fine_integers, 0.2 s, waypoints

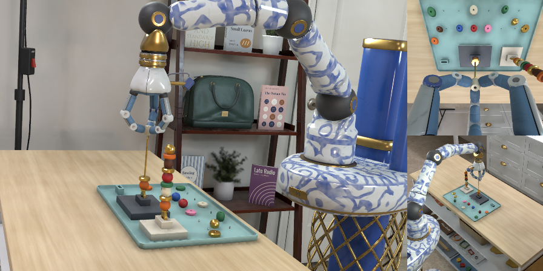R 626 -94 186, -1 0 -100, 73 68 0, 13, tips 0 -15 132, 13 8 132, -12 7 132. Camera 1315 866 406, -66 -73 -18, -75 65 9
62626,-9396,18637,-12574,-28730,46,1308,0,-1473,13184,1289,751,13204,-1223,674,13188

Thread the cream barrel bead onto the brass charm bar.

62642,-9406,17300,-12572,-28737,62,23,0,-946,12861,521,300,12689,-465,287,12676
